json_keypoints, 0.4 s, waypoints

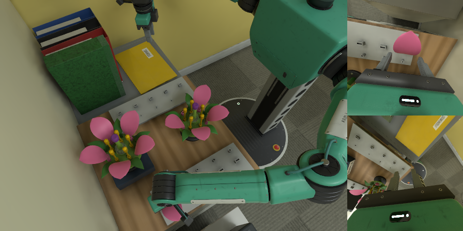R 517 -341 1087, -8 4 -100, -63 -77 2, 34. L 761 230 902, 0 0 -100, 100 0 0, 73. Base. Camera 799 349 1716, -24 -43 -87, -87 50 -1
{"right": {"points": [526.7, -345.8, 1206.3, 534.5, -319.7, 1086.4, 500.3, -361.5, 1087.2]}, "left": {"points": [761.2, 230.4, 1022.1, 807.2, 230.3, 901.9, 714.1, 230.5, 902.3]}, "base": [0.0, 0.0, 0.000]}

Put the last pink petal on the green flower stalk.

{"right": {"points": [526.7, -345.7, 1206.2, 534.4, -319.7, 1086.3, 500.2, -361.5, 1087.2]}, "left": {"points": [760.5, 253.1, 1014.1, 806.7, 254.1, 893.9, 713.7, 251.6, 894.2]}, "base": [-0.1, 0.0, 0.000]}
